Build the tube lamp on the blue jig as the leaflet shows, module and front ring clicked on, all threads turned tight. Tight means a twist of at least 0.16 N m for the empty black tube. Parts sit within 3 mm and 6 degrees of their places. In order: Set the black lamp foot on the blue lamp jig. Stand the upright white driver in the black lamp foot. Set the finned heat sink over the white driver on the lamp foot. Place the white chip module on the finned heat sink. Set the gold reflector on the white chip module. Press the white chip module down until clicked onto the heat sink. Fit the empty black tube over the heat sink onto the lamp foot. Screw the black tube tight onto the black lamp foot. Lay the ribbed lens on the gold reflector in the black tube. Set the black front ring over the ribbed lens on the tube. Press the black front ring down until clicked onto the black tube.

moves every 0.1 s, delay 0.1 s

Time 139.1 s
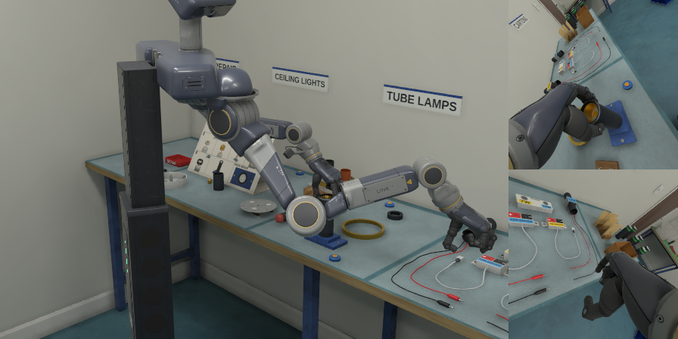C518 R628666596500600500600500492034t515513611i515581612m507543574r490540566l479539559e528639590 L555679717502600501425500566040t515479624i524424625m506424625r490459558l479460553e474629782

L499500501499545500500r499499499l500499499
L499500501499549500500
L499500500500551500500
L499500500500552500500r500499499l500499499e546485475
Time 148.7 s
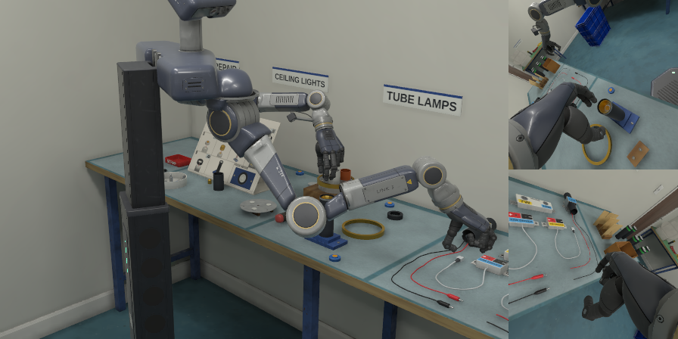C518 R628666597500600501600500492034t515513611i515581612m507543574r490540566l479539559e529640590 L555658727500600500470500595052t515487624i524419625m506420625r490460566l479461560e483614787

L499497504500493500500
L499499501
hold
hold
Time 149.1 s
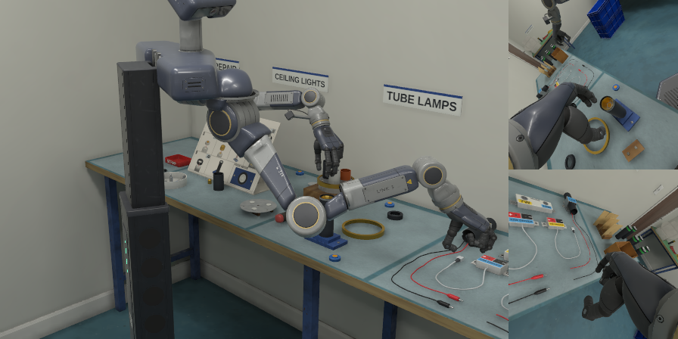C518 R628666597500600500600500492034t515513611i515581612m507543574r490540566l479539559e529640590 L555657729500600500460500591052t515487624i524419625m506420625r490460566l479461560e479614789

B500501502
B501502508
B502503517
B503505525
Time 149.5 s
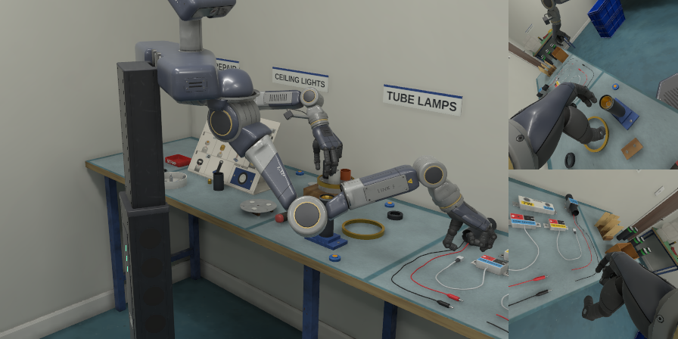C518 R629666600500600501600500494034t515513611i515581612m507543574r490540566l479539559e529640592 L554656731500600500458500591052t515487624i524419625m506420625r490460566l479461560e477614789

B504508532
B504510540
B505511547
B505512554
